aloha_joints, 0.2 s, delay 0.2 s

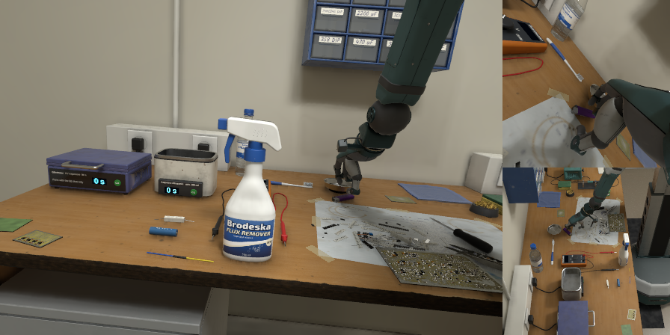R joints 84 83 76 -20 -5, 139 -616 43, -4 -9 -99, 17 -98 8, 30, tips 16 16 107, 16 78 108, 6 43 74. Torso joints 816. Camera 351 114 259, 4 -97 -24, -100 -6 7
[1.465, 1.457, 1.319, -0.353, -0.081, 0.31, 0.016, 0.016, 0.107, 0.016, 0.078, 0.108, 0.006, 0.043, 0.074, 0.816]

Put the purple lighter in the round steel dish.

[1.460, 1.489, 1.222, -0.302, -0.386, 0.31, 0.016, 0.016, 0.107, 0.015, 0.078, 0.107, 0.006, 0.044, 0.074, 0.816]
